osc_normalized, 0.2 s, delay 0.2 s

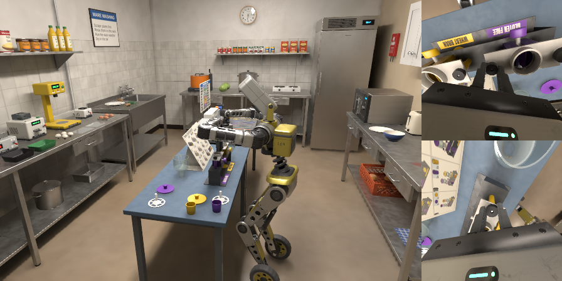R 418 -155 195, 0 0 -100, -64 -77 0, 24. L 368 50 195, 0 0 -100, 21 98 0, 24. Base. Camera -425 1694 875, 44 -84 -32, -89 -46 -2

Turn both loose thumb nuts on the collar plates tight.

[-0.003, -0.001, -0.001, -0.002, 0.004, -0.698, 1.00, 0.000, 0.000, 0.000, -0.002, 0.000, -0.685, 0.99, 0.000, 0.000, 0.000]
